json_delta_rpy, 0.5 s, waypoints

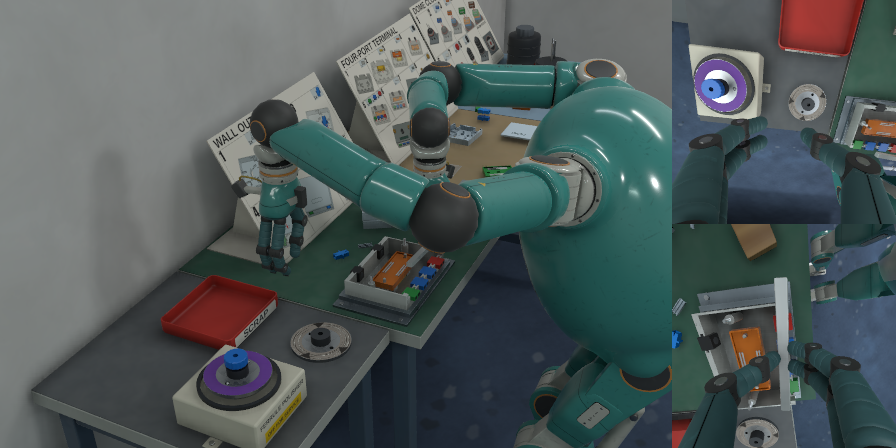R 297 157 100, 1 -1 -100, -99 13 -1, 7, tips 0 -12 146, 12 12 147, -12 11 147. L 427 477 222, 0 0 -100, 0 -100 0, 36, tips 0 27 146, 12 -26 147, -12 -26 147. Base. Camera -175 1494 955, 39 -78 -50, -91 -42 -5

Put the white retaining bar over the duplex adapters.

{"right": {"position": {"x": -0.8, "y": 32.1, "z": -27.4}, "rotation": {"roll": 0.6, "pitch": -0.2, "yaw": 4.1}, "grip": 0.00, "thumb": {"thumb_x": 0.0, "thumb_y": 11.7, "thumb_z": -4.9}, "index": {"index_x": 0.0, "index_y": -8.7, "index_z": -3.6}, "middle": {"middle_x": 0.0, "middle_y": -10.0, "middle_z": -3.7}}, "left": {"position": {"x": -0.2, "y": -0.3, "z": 0.7}, "grip": 0.29, "thumb": {"thumb_x": 0.0, "thumb_y": -0.2, "thumb_z": -0.7}, "index": {"index_x": 0.0, "index_y": 0.1, "index_z": 0.2}, "middle": {"middle_x": 0.0, "middle_y": 0.0, "middle_z": 0.2}}, "base": {"forward": 0.0, "left": -0.1, "turn_left": 0.0}}
